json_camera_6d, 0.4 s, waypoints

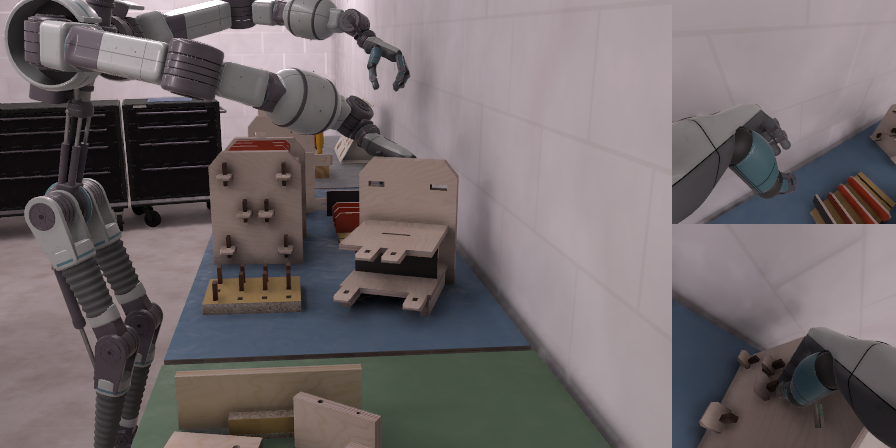R 146 -57 1640, -5 96 -27, 92 -6 -39, 0, tips 21 51 153, 25 67 156, 9 54 86. L 158 -440 2164, -6 97 -22, -99 -3 16, 42, tips 21 -27 153, 34 -89 154, 9 -89 154. Base. Camera 565, -1 -96 -26
{"right": {"position": [0.146, -0.057, 1.640], "rotation": [0.397, 0.266, 0.879, 0.917, -0.065, -0.394], "gripper": 0.000, "thumb": [0.021, 0.051, 0.153], "index": [0.025, 0.067, 0.156], "middle": [0.009, 0.054, 0.086]}, "left": {"position": [0.158, -0.440, 2.164], "rotation": [-0.151, -0.224, -0.963, -0.987, -0.026, 0.161], "gripper": 0.042, "thumb": [0.021, -0.027, 0.153], "index": [0.034, -0.089, 0.154], "middle": [0.009, -0.089, 0.154]}, "base": [0.000, 0.000, 0.000]}

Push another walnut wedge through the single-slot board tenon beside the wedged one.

{"right": {"position": [0.158, -0.077, 1.645], "rotation": [0.390, 0.272, 0.880, 0.919, -0.046, -0.393], "gripper": 0.007, "thumb": [0.021, 0.039, 0.154], "index": [0.023, 0.079, 0.154], "middle": [0.009, 0.054, 0.092]}, "left": {"position": [0.160, -0.440, 2.162], "rotation": [-0.151, -0.222, -0.963, -0.987, -0.027, 0.160], "gripper": 0.042, "thumb": [0.021, -0.027, 0.153], "index": [0.034, -0.089, 0.154], "middle": [0.010, -0.089, 0.155]}, "base": [0.000, 0.000, -0.001]}
